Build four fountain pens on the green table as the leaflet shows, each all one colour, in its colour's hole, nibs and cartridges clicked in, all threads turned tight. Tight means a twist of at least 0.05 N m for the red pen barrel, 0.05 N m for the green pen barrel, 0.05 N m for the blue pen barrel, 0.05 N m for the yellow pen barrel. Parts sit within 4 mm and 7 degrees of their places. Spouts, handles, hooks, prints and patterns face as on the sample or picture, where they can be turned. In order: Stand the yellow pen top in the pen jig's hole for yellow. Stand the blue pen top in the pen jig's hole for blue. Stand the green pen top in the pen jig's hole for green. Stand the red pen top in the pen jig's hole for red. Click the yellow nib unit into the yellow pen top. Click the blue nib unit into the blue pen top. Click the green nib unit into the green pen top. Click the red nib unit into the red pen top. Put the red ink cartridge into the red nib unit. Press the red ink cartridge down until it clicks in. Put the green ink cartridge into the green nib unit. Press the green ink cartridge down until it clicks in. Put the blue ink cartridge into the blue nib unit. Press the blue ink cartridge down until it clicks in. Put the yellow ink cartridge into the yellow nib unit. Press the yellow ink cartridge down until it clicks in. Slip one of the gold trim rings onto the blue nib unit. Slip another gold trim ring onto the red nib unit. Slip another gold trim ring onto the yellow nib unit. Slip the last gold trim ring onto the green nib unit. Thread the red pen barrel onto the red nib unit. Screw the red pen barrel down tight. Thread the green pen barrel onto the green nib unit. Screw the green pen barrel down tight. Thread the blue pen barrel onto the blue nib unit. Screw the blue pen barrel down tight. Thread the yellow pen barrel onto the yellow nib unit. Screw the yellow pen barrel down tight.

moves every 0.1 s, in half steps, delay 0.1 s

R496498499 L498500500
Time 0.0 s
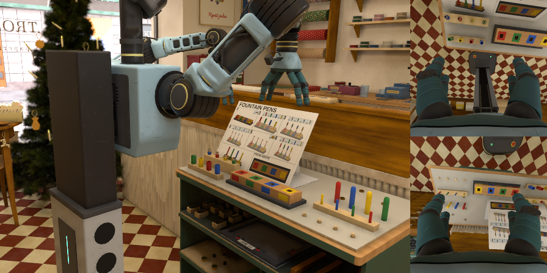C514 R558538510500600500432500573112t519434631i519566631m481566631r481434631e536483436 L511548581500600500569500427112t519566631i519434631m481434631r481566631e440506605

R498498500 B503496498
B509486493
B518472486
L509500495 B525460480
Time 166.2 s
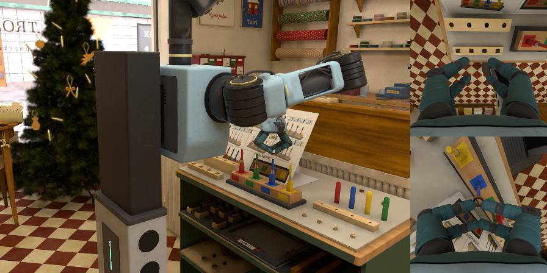C514 R558590541500600500401500487007t519488608i519511608m481506608r481494608e586517472 L505578595500600499561499421030t518523631i519477631m481477631r481523631e429524604

R499530496
R498532498
R500534498
R500536498
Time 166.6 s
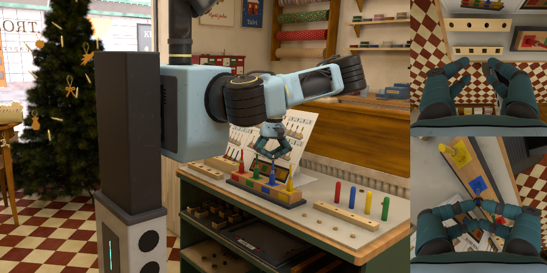C514 R558595541500600500401500487007t519488608i519511608m481506608r481494608e586520473 L505578595500600499561499421030t518523631i519477631m481477631r481523631e429524604

R500536498
R500536498
R501536496
R501532496
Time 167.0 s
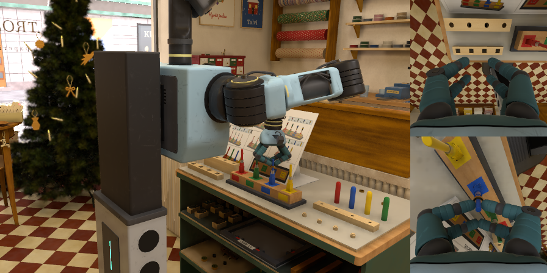C514 R558601541500600500401500487007t519488608i519511608m481506608r481494608e586523474 L505578595500600499561499421030t518523631i519477631m481477631r481523631e429524604

R499524496
R498516498
Ri500496497
hold
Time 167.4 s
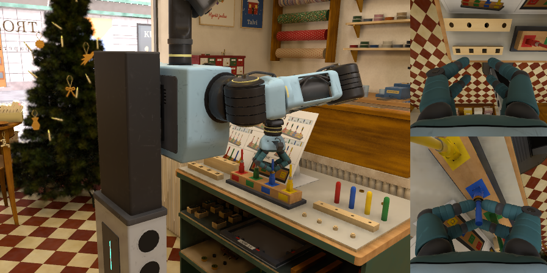C514 R558605541500600500401500487007t519488608i519511608m481506608r481494608e586524475 L505578595500600499561499421030t518523631i519477631m481477631r481523631e429524604

hold
Rt500501500i500497499m500497499r500503499
Ri500499500m500499500r500501500
Rt500499500i500501500m500501500r500499500
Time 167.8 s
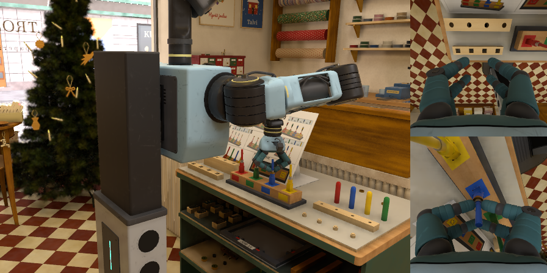C514 R558605541500600500401500487007t519488608i519511608m481506608r481493608e586524475 L505578595500600499561499421030t518523631i519477631m481477631r481523631e429524604

Rt500497500i500504500m500503499r500497499
Rt500494500i500506500m500505499r500495499
Rt500489500i500511501m500513500r500488500
Rt500493501i500507502
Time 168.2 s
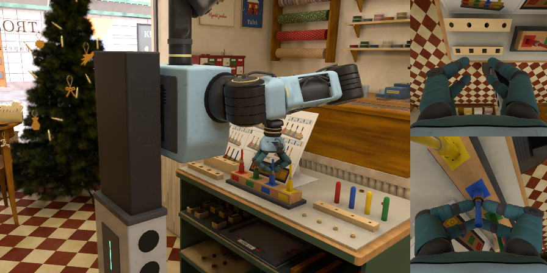C514 R558606541500600500401500487015t519484608i519515608m481509608r481490608e586524475 L505578595500600499561499421030t518523631i519477631m481477631r481523631e429524604

Rt500497501i500504501
hold
Rm500502500r500498500
R501496496
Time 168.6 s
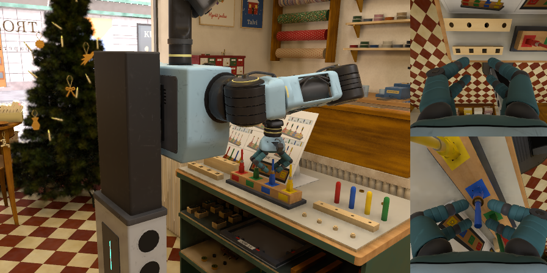C514 R558606541500600500401500487025t519479609i519520609m481520609r481480609e586524475 L505578595500600499561499421030t518523631i519477631m481477631r481523631e429524604

R501486496
R500472498
R498446498
R501426496500502500500
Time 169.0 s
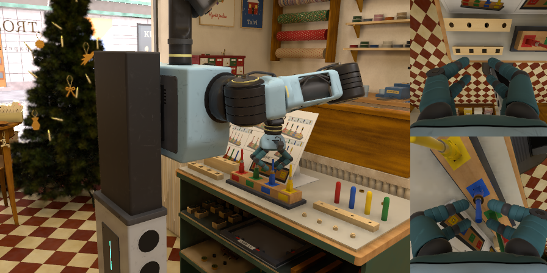C514 R558602541500600500401500487025t519479609i519520609m481520609r481480609e586523474 L505578595500600499561499421030t518523631i519477631m481477631r481523631e429524604

R509424491500508500500
R524440485500516500500
R553464473500532500500
R579482459500550502500e515486444
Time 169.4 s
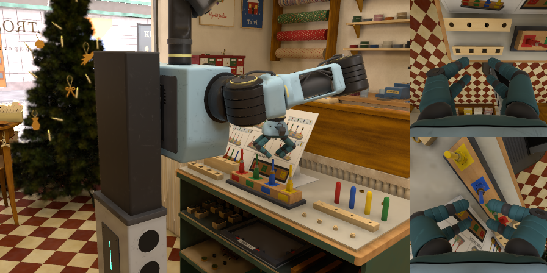C514 R562591539500600501400500495025t519479609i519520609m481520609r481480609e587518469 L505578595500600499561499421030t518523631i519477631m481477631r481523631e429524604

R610494442500570502500e519494424
R630498429500586500500
R641500420500594500500
R642502418498594500500
